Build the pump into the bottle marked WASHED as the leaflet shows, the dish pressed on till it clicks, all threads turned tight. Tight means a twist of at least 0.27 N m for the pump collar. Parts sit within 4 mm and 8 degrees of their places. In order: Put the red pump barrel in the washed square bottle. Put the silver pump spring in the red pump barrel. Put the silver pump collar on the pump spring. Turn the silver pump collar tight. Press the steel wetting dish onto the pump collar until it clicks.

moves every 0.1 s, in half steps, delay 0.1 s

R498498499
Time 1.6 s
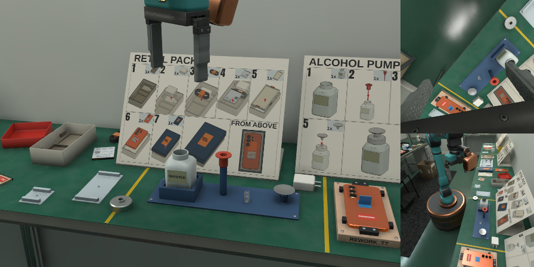C522 R490544428500600500437500577110

E491506
E472518
E455529
E453530
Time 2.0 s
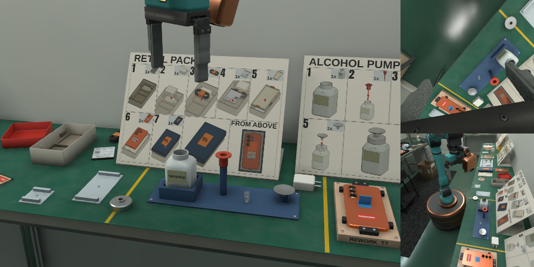C522 R490545428500600500437500577110

hold
hold
hold
hold
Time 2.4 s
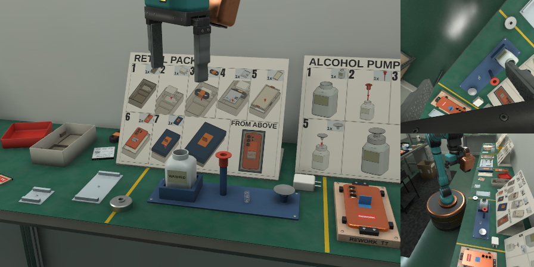C522 R490545428500600500437500577110

hold
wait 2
R506516521500502500460
R517536542500504500460
R529558565500506500460
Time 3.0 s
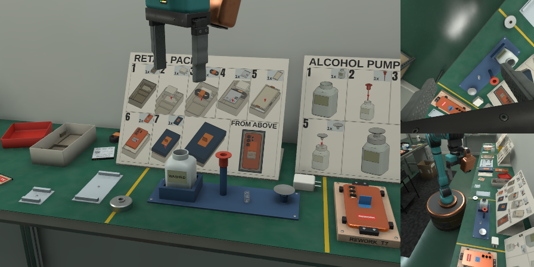C522 R492549433500600500438500578070

R534566576500506500480
R535570581500508500500
R537570584501508498500
R538570583501506498500
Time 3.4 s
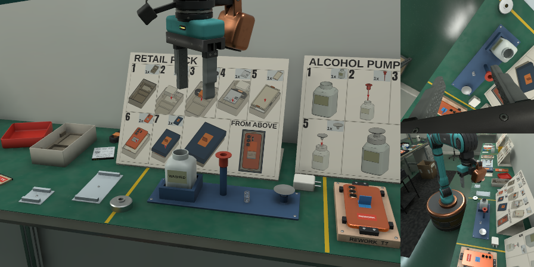C522 R499561446500600499442500581060

R537572581501506498500
R534576576500506500500
R533580572503506500500
R528588562503506499500
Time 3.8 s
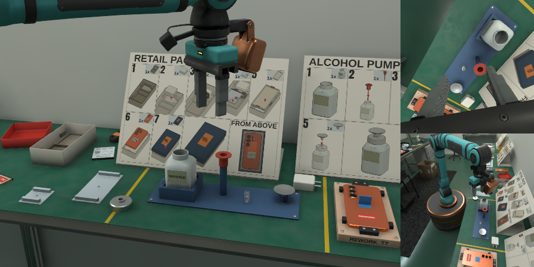C522 R506575461500600499445500583056

R522590550501506498500
R514580530500506500500
R506562516
R500536504
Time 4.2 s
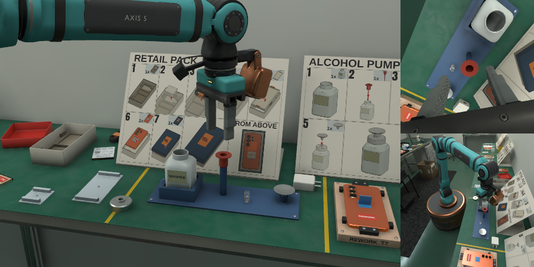C522 R509591468500600499448500585056

hold
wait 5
R498496499
hold
R497496498
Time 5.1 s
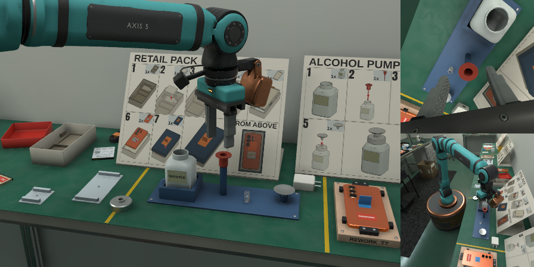C522 R509593468500600500448500585056

hold
hold
hold
R507516504
R515534509
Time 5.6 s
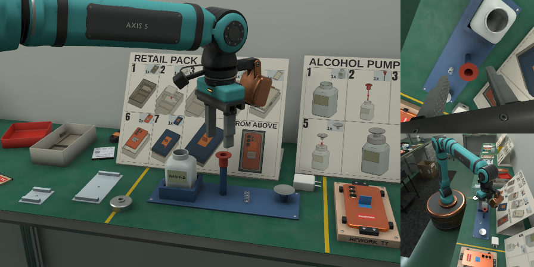C522 R509593469500600500448500585056

R514548508
R507544504
R498526499
hold
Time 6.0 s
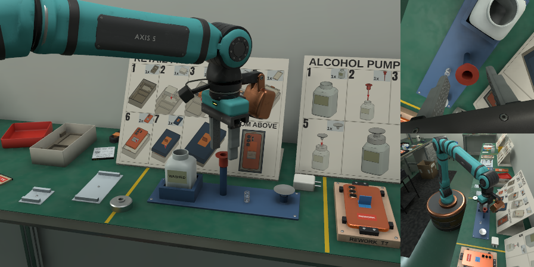C522 R511602470500600500448500585056

hold
hold
R498498499500500500475
hold
hold
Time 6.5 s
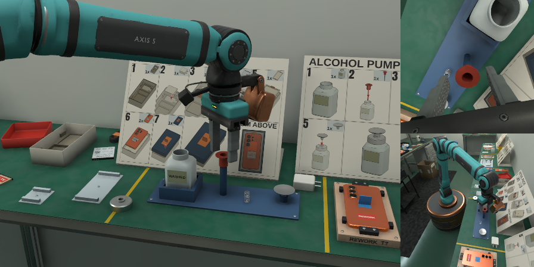C522 R511602470500600500448500585035

hold
R499484502
R499460502501500498495
R498432499
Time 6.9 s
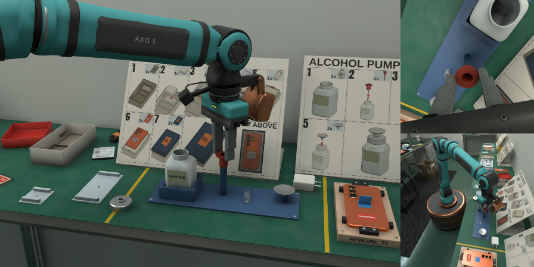C522 R511600470500600500448500585035

R497408498
R498396499
R500392500
R490398501499494502500
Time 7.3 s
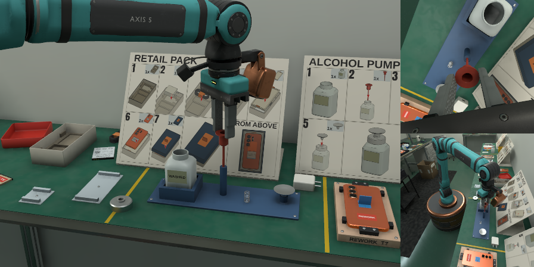C522 R511584470501600500448500585035

R473408502499484502500
R446430506500474500500
R424456509500470500500
R408484509500468500500
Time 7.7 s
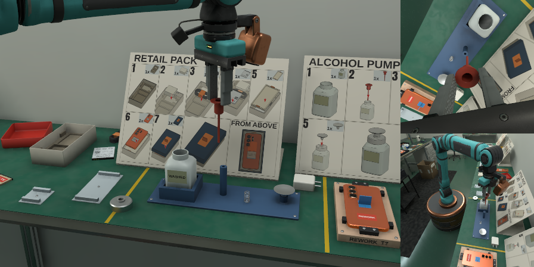C522 R505569471500600500438500579035

R407506511500468500500
R421522509500472500500
R448534506501480501500
R473534503501488501500
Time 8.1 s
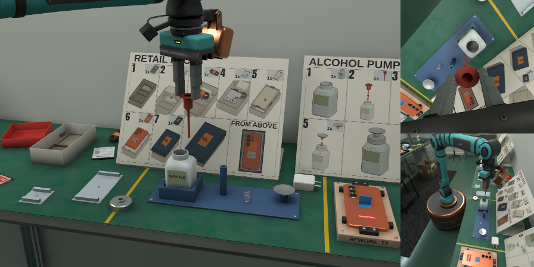C522 R490570473501600500424501565035

hold
hold
hold
R499498498
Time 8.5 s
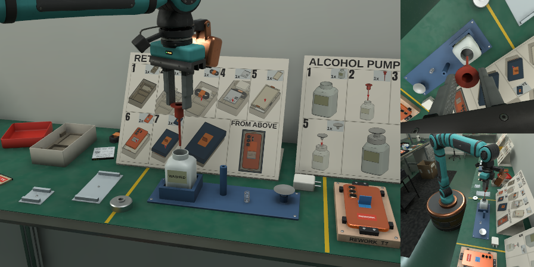C522 R488574473500600500422500562035

hold
R499512498
R499536498
R499562498
R498578497
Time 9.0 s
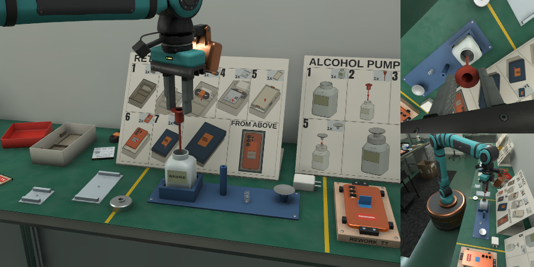C522 R488580473500600500422500562035

R498584497
R499584498
R497572500
R497554500
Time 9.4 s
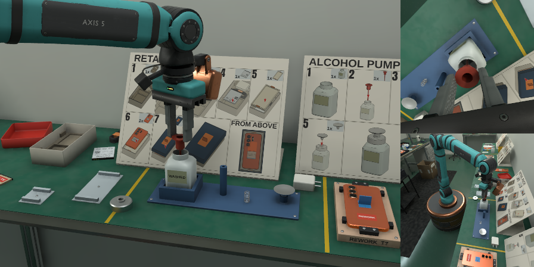C522 R488596473500600500422500562035

R499532498
R499514498
hold
hold
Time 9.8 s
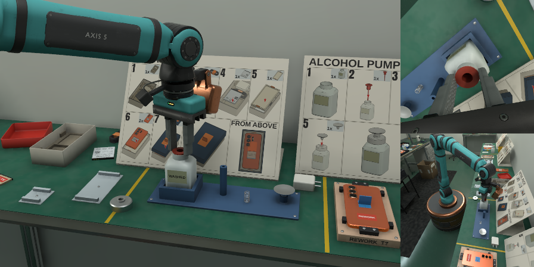C522 R488601473500600500422500562035

R499496498500500500510
hold
R502494499
R516478495500498500500
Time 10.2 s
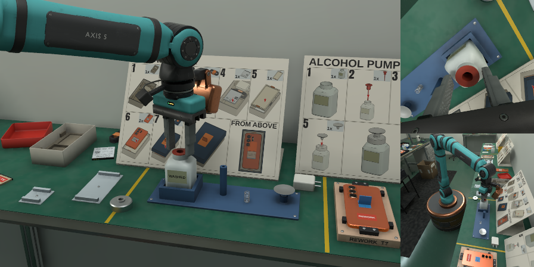C522 R488600473500600500422500562045

R537462486
R568462477500496500500
R591474470500496500500
R605490466500496500500
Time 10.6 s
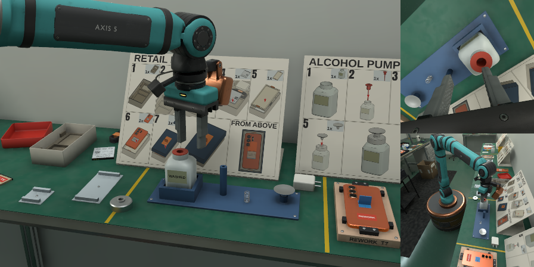C522 R501594469500600500420500560045

R608500463500496500500
R604520465
R592542469499496498500
R566570479499496498500
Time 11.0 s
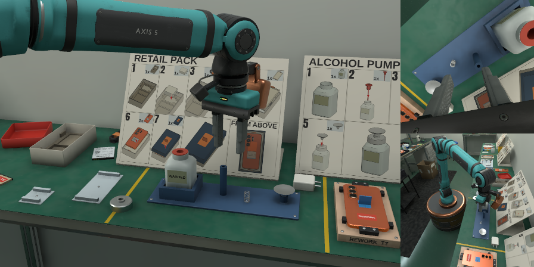C522 R520599463499600500419499558045

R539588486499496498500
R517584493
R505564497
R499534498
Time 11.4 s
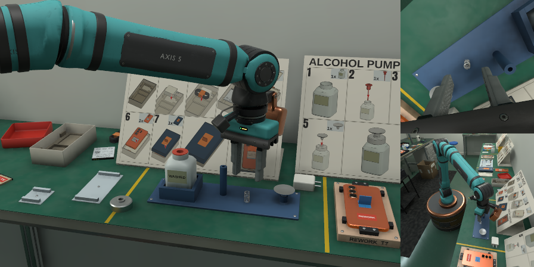C522 R524613461500600500418500557045

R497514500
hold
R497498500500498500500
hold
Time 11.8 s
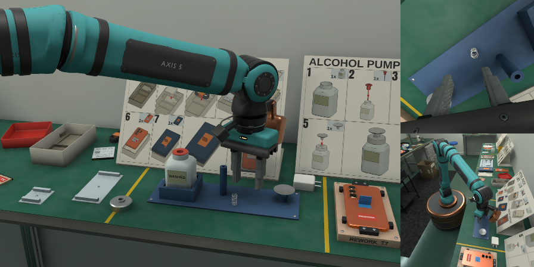C522 R524615461500600500418500557045

hold
R492500498500486500492
R484502494500474500500
R476502492502464499500
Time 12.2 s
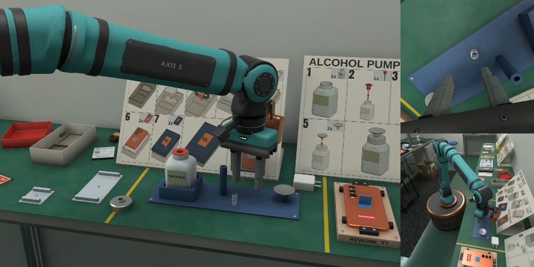C522 R522616461500600500412500548037

R474502492502462499500
R476502492500462500500
R479504492500464500500
R483502493500470500500
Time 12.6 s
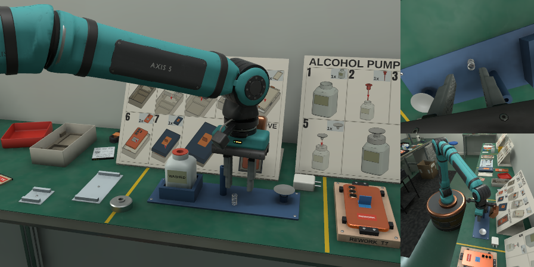C522 R519617459500600500404500528037

R484500494500480500500
R489500496500490500500
R496498499500496500500
hold
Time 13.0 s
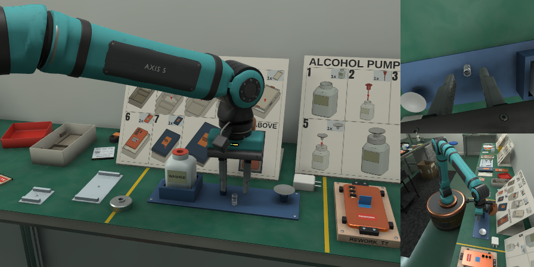C522 R517617459500600500402500519037

hold
hold
R498512498
R498526498
R498524500
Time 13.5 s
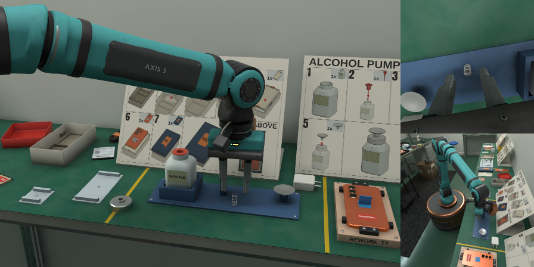C522 R517619459500600500402500518037

hold
hold
hold
R498498498500500500473
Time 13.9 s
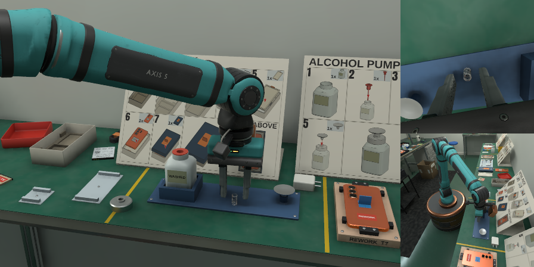C522 R517621459500600500402500518037

hold
hold
hold
R498480500
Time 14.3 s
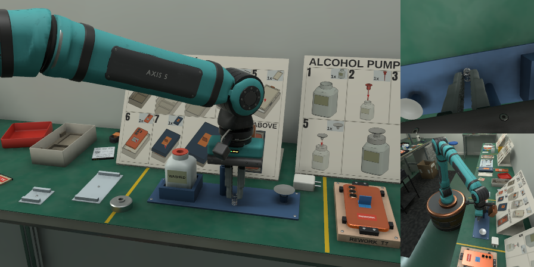C522 R517621459500600500402500518011

R498450500500500500497
R498416500
R498390500
R487382505
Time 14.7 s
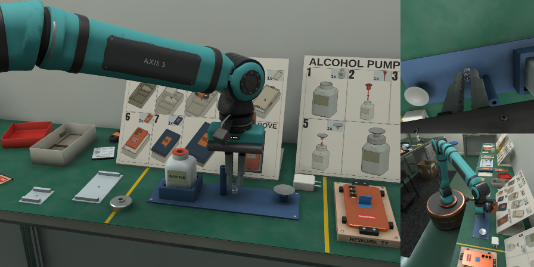C522 R517605459500600500402500518011

R470386512
R444406525
R418434538
R401466547
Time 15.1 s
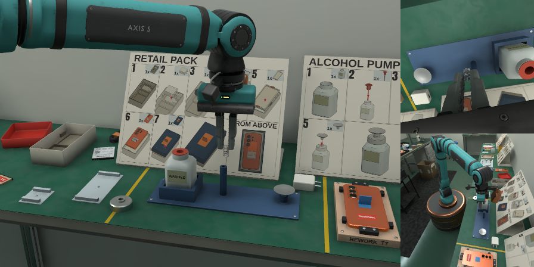C522 R508590463500600500402500518011

R391488551
R403504545
R423514535
R451518521
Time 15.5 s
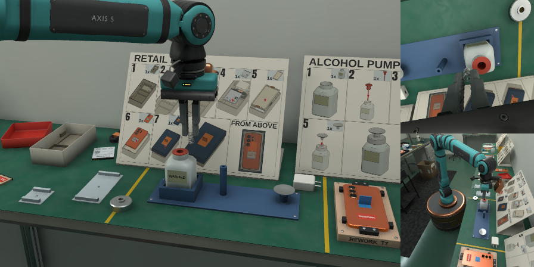C522 R490590471500600500402500518011

hold
hold
hold
R498518500
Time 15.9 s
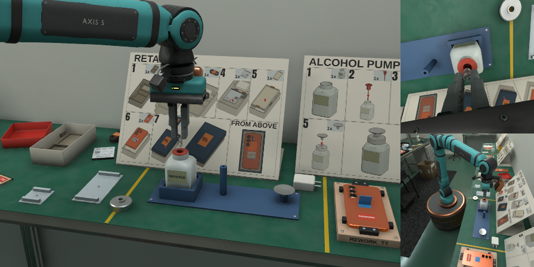C522 R488592473500600500402500518011

R498536500
R498544500
R498534500
R498518498
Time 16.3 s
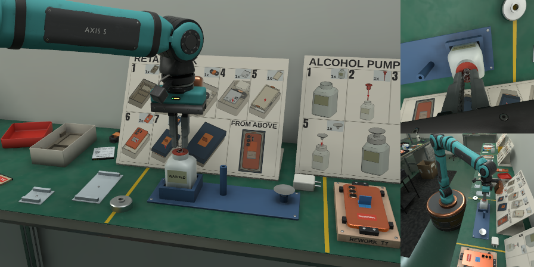C522 R487599473500600500402500518011

R498506498
hold
hold
R500498498500500498540
R500498498500500498540
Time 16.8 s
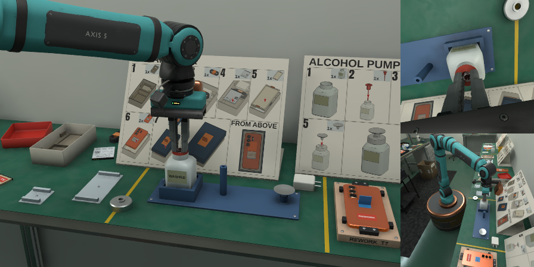C522 R487600473500600500402500518024

R498498498500500500540
R498498500500500500536
hold
hold
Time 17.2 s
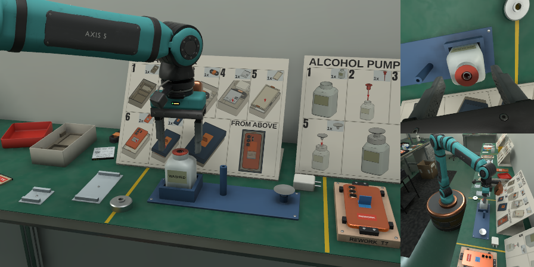C522 R487600473500600500402500518071

R491486494500494500500
R473466489500482500500
R447458477500474500500
R418466465500470500500
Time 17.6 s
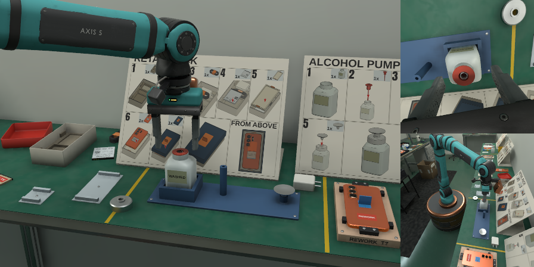C522 R483596471500600500400500509071

R402482457500468500500
R392496455500468500500
R398518457500468502500
R408544462500468502500
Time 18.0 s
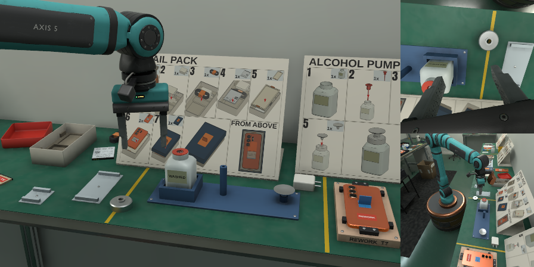C522 R462596462500600500401500486071

R431572472500468502500
R458592483500470500500
R481592492500474500500
R493578496502480501500
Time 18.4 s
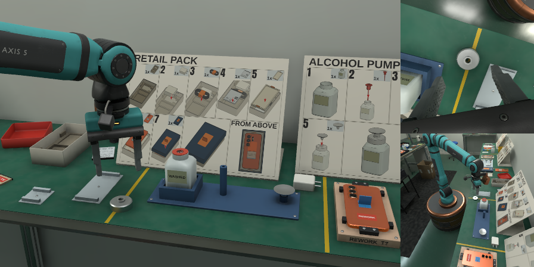C522 R455610460500600500405500469071

R497550497502486501500
R499524497
R498506499500498500500
hold
